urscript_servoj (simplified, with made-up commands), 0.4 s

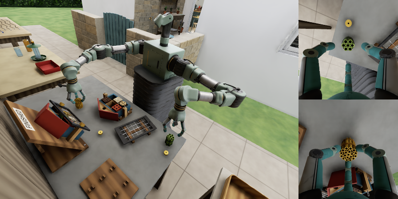R joints 88 16 -97 49 -117 100 -18, 653 -164 70, 0 0 -100, -94 -34 0, 45, tips 0 -30 147, 27 15 147, -26 15 147. L joints 100 92 -97 133 -133 110 -23, 320 450 128, 12 10 -99, 88 -47 6, 76, tips 0 45 147, 40 -23 147, -40 -23 147. Torso joints 349. Base. Camera 797 693 738, -56 -54 -63, -76 64 11
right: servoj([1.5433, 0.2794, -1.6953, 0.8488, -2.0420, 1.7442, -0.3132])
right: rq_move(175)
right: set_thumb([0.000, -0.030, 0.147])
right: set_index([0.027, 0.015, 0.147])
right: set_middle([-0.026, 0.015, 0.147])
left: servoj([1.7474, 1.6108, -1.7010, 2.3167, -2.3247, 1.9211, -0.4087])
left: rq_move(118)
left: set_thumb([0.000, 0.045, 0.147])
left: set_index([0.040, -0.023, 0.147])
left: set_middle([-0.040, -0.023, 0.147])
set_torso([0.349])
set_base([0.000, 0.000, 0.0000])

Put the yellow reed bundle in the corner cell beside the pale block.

right: servoj([1.5612, 0.2840, -1.6969, 0.8583, -2.0383, 1.7601, -0.3165])
right: rq_move(204)
right: set_thumb([0.000, -0.015, 0.141])
right: set_index([0.007, 0.004, 0.138])
right: set_middle([-0.007, 0.004, 0.138])
left: rq_move(119)
set_base([0.000, 0.000, 0.0003])
